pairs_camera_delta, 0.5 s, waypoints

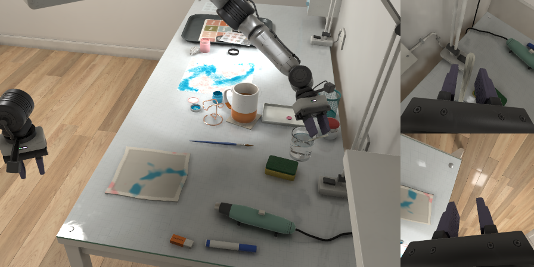R -415 86 989, -1 79 61, -94 20 -28, 32. L 359 -9 1213, 24 93 -29, -95 17 -24, 32. Base. Camera 889, 1 -79 -61

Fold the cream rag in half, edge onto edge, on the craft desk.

R: position x=+31 y=+2 z=+14 rotation rx=+0.0 ry=+2.2 rz=+1.8 | L: position x=-18 y=-36 z=+0 rotation rx=+1.9 ry=+0.7 rz=+0.6 | base forward=+0 left=+0 turn_left=+0.0
